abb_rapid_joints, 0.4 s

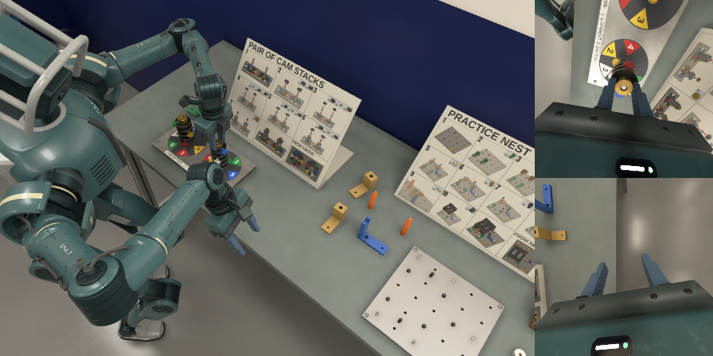R joints 124 44 -118 117 -96 81 102, 471 -224 161, 37 -23 -90, -54 -84 -1, 60. L joints 92 37 -81 114 95 -98 -141, 393 114 128, 0 0 -100, 62 78 0, 28. Torso joints 327. Base. Camera 494 -689 1038, 3 59 -81, 100 -6 0
T_ROB_R: MoveAbsJ [124.5,44.2,-118.1,116.9,-95.6,81.4,102.0], vmax, fine, tool0;
T_ROB_R: g_MoveTo 59.9;
T_ROB_L: MoveAbsJ [91.6,36.8,-81.4,113.9,95.1,-98.4,-140.9], vmax, fine, tool0;
T_ROB_L: g_MoveTo 28.3;
Set_torso [326.7];
Set_base [0.0,0.0,0.0];

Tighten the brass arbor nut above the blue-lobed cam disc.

T_ROB_R: MoveAbsJ [124.3,44.2,-118.3,117.0,-95.9,81.2,102.2], vmax, fine, tool0;
T_ROB_L: MoveAbsJ [91.1,36.7,-81.2,113.9,94.6,-98.7,-166.8], vmax, fine, tool0;
T_ROB_L: g_MoveTo 18.9;
Set_torso [328.7];
Set_base [-0.1,0.0,0.0];
